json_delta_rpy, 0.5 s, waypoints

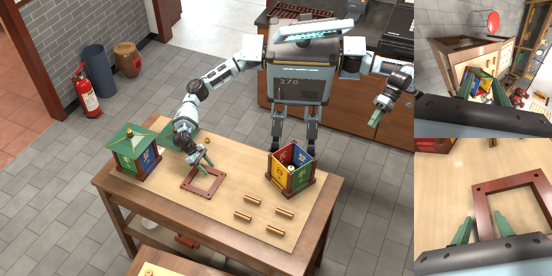R 561 -409 31, 20 61 -77, 95 -31 0, 50. L 482 316 346, 57 -41 -71, 57 -41 71, 40. Base. Camera 1816 -20 1609, -67 -20 -72, -20 98 -9

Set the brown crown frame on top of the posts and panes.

{"right": {"position": {"x": -0.1, "y": 0.0, "z": 0.0}, "rotation": {"roll": -0.1, "pitch": -0.4, "yaw": 0.0}, "grip": 0.09}, "left": {"position": {"x": -0.1, "y": 0.0, "z": 0.0}}}
